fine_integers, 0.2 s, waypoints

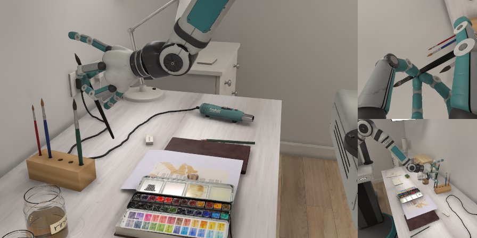R 295 749 272, 11 95 -30, -98 6 -18, 6, tips 0 -11 133, 94 -31 143, 7 9 133, -6 8 133, -95 -31 143. Camera -465 314 519, 89 24 -38, 26 -97 0
29473,74859,27183,-14411,13436,8530,578,0,-1055,13301,9449,-3090,14279,680,921,13333,-646,849,13348,-9451,-3090,14278

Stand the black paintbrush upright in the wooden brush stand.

28347,78030,27802,-13440,13009,10131,0,0,-664,13055,9422,-3075,14295,395,569,13058,-352,512,13073,-9421,-3075,14295
